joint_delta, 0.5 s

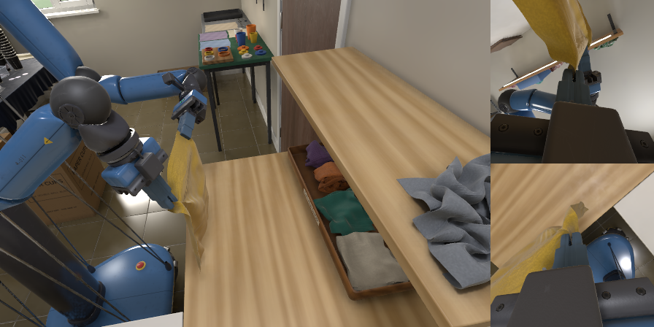R joints 1 -1 126 -2 -107 32, 458 -228 291, 30 -4 -95, -53 -84 -13, 2. L joints -2 13 78 77 -97 51, 485 -13 298, -15 -96 -22, 75 -26 61, 2. Torso joints 836. Base. Camera 590 -596 668, 5 76 -65, 99 -13 -8

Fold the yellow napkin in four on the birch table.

R503520396506548491502 L500537369479531372498 B500500500
